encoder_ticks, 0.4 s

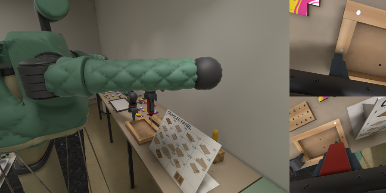R joints 91 20 -106 116 83 -75 96, 575 97 1054, 0 1 -100, 2 -100 -1, 42. L joints 76 67 -119 125 58 -61 77, 502 347 851, 0 1 -100, 15 -99 0, 0. Torso joints 850. Base. Camera 250 -824 1515, 27 89 -36, 95 -31 -3
3080,2270,839,3371,2992,1195,3143,42,2916,2805,695,3466,2706,1355,2923,0,850,0,0,2048

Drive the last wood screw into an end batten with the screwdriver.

3079,2295,828,3401,2980,1197,3150,32,2913,2804,694,3463,2706,1359,2922,0,848,0,0,2048
